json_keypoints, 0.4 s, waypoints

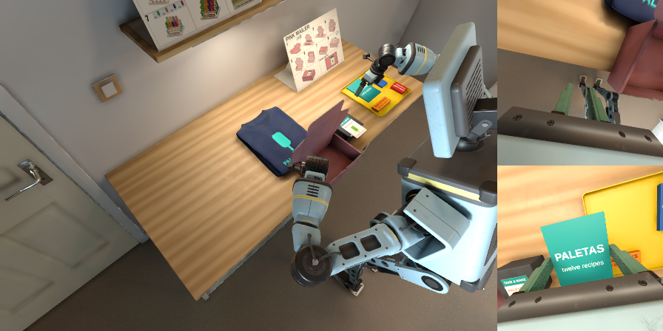R 579 -344 133, 15 0 -99, 0 -100 0, 104. L 375 304 133, -1 -8 -100, 0 -100 8, 28. Base. Camera 168 800 1090, 40 -36 -84, -67 -74 0
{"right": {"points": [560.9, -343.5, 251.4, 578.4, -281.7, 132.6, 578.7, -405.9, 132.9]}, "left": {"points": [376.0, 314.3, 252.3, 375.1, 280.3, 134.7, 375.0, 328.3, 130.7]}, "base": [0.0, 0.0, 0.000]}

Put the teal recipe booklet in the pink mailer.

{"right": {"points": [458.0, -235.5, 250.8, 475.0, -177.7, 132.2, 475.6, -292.5, 131.9]}, "left": {"points": [375.8, 314.1, 252.6, 374.9, 280.2, 135.0, 374.8, 328.1, 131.0]}, "base": [0.0, 0.2, 0.000]}
